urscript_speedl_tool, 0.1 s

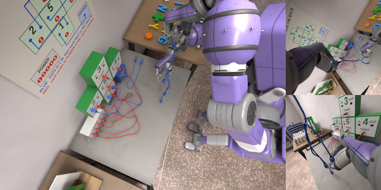R 113 862 423, 15 68 -72, -98 0 -20, 15, tips 15 26 125, 15 69 125, 6 44 74, -10 40 66. L 99 459 357, -7 93 -37, 79 -18 -59, 1, tips 14 -36 124, 15 -60 125, 7 -45 63, -11 -43 55. Base. Camera 1094, -1 93 36, 100 1 0

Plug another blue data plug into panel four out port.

speedl(in_tool([0.000, 0.000, 0.000, 0.00, 0.00, 0.00]), a=5) # right
rq_move(233) # right
set_thumb([0.000, 0.025, 0.000]) # right
set_index([0.000, -0.025, 0.000]) # right
set_middle([0.000, 0.000, 0.000]) # right
set_ring([0.000, 0.000, 0.000]) # right
speedl(in_tool([0.000, 0.000, 0.000, 0.00, 0.00, 0.00]), a=5) # left
rq_move(255) # left
set_thumb([0.000, 0.000, 0.000]) # left
set_index([0.011, 0.016, -0.010]) # left
set_middle([0.000, 0.000, 0.000]) # left
set_ring([0.000, 0.000, 0.000]) # left
set_base([0.000, 0.000, 0.00])
